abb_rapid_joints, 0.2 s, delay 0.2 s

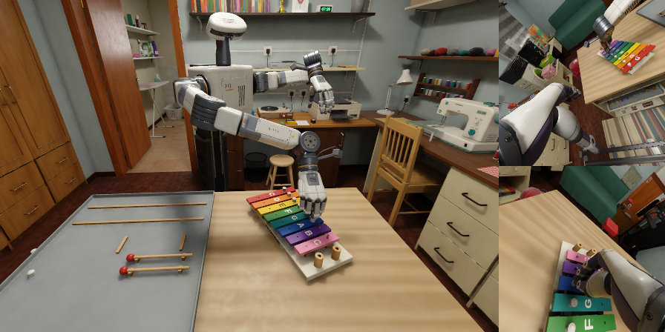R joints 88 22 -108 68 56 -73 97, 710 -188 80, 1 0 -100, 77 -64 1, 0, tips 15 42 124, 23 51 125, 6 50 125, -10 41 64, -21 39 58. L joints 98 68 -75 129 -95 75 -144, 449 201 310, 0 0 -100, -88 48 0, 96, tips 15 12 123, 21 -106 124, 4 -106 125, -13 -107 122, -28 -104 102. Torso joints 709. Base. Camera 974 -717 533, -65 62 -45, 69 72 -1
T_ROB_R: MoveAbsJ [87.8,22.1,-108.0,67.9,56.2,-72.6,97.3], vmax, fine, tool0;
T_ROB_R: g_MoveTo 0.0;
T_ROB_R: Set_thumb [15.0,42.3,123.9];
T_ROB_R: Set_index [23.1,50.5,125.0];
T_ROB_R: Set_middle [5.9,50.5,124.9];
T_ROB_R: Set_ring [-9.7,40.5,64.3];
T_ROB_R: Set_little [-21.3,39.1,58.3];
T_ROB_L: MoveAbsJ [98.0,67.6,-75.1,129.3,-94.5,74.8,-144.2], vmax, fine, tool0;
T_ROB_L: g_MoveTo 96.0;
T_ROB_L: Set_thumb [15.1,12.0,123.1];
T_ROB_L: Set_index [21.1,-105.6,124.2];
T_ROB_L: Set_middle [4.0,-106.2,125.3];
T_ROB_L: Set_ring [-12.5,-106.9,121.5];
T_ROB_L: Set_little [-28.1,-104.4,102.2];
Set_torso [708.7];
Set_base [0.0,0.0,0.0];

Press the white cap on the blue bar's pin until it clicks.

T_ROB_R: MoveAbsJ [85.0,20.7,-108.2,64.2,55.5,-70.2,96.8], vmax, fine, tool0;
T_ROB_R: Set_thumb [16.0,48.5,121.7];
T_ROB_R: Set_index [22.6,46.6,124.1];
T_ROB_R: Set_middle [5.9,46.3,123.3];
T_ROB_R: Set_ring [-9.6,41.4,60.2];
T_ROB_R: Set_little [-20.7,40.1,54.9];
T_ROB_L: MoveAbsJ [97.8,66.7,-75.4,128.0,-94.8,74.7,-144.6], vmax, fine, tool0;
Set_torso [707.6];
Set_base [-0.1,-0.1,0.0];
